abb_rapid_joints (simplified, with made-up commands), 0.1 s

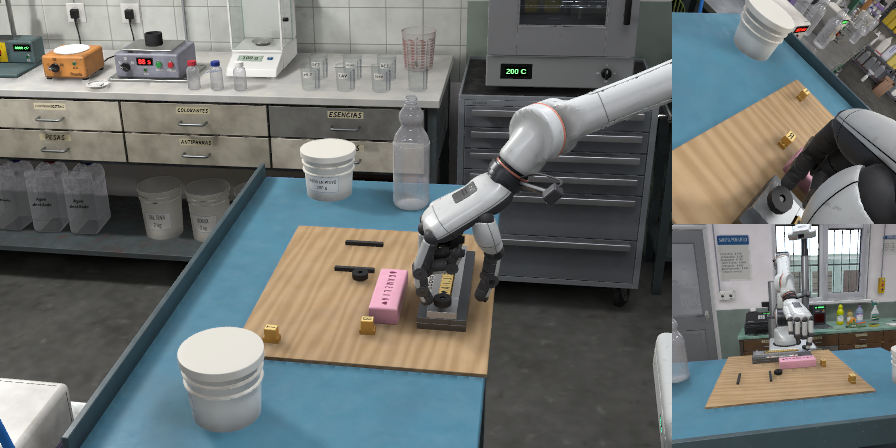R joints 3 -15 132 16 35 -48, 511 43 64, 0 0 -100, 95 31 0, 41, tips 21 25 176, 20 112 178, 9 62 105, -14 57 93, -31 55 84. Torso joints 436. Base. Camera 359 1329 795, 23 -87 -43, -97 -24 -4
MoveAbsJ [3.1,-14.9,131.7,15.8,35.3,-47.9], v10, fine, tool0;
g_MoveTo 40.8;
Set_thumb [21.2,24.9,176.2];
Set_index [20.4,111.7,178.1];
Set_middle [8.7,62.2,105.3];
Set_ring [-14.2,57.4,93.4];
Set_little [-30.7,55.2,84.2];
Set_torso [436.4];
Set_base [0.0,0.0,0.0];

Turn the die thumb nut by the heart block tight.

MoveAbsJ [5.0,-15.1,131.9,17.3,35.8,-50.8], v80, fine, tool0;
g_MoveTo 39.7;
Set_thumb [21.1,24.4,176.2];
Set_index [21.0,109.2,178.1];
Set_middle [8.5,62.5,104.8];
Set_ring [-14.2,57.3,93.6];
Set_little [-29.5,55.2,84.0];
Set_base [-0.1,0.2,0.0];
